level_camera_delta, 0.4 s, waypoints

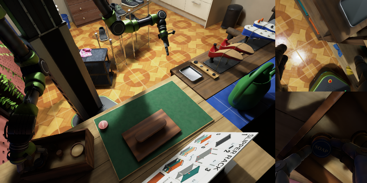R -508 686 188, -3 100 -6, 49 7 87, 34, tips 0 -26 145, 12 25 146, -12 24 146. L 181 692 1010, 26 95 -17, -9 -15 -99, 126, tips 0 75 145, 12 -74 147, -12 -74 147. Base. Camera 780, -6 76 65, 100 8 0

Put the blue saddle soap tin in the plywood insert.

R500500500500500500506t500496501i500504500m500504500 L500500500 B500500500
